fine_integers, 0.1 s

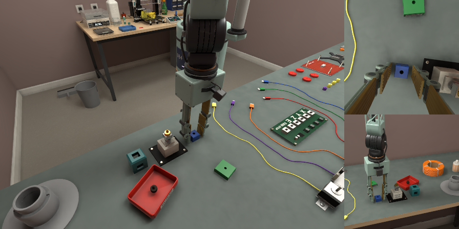R 410 442 29, 0 0 -100, 100 -2 0, 54. Camera 718 767 487, -42 -64 -64, -83 56 -1
40962,44212,2888,22377,21986,-10,5414

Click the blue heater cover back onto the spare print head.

40949,44165,2985,22382,21981,38,5414
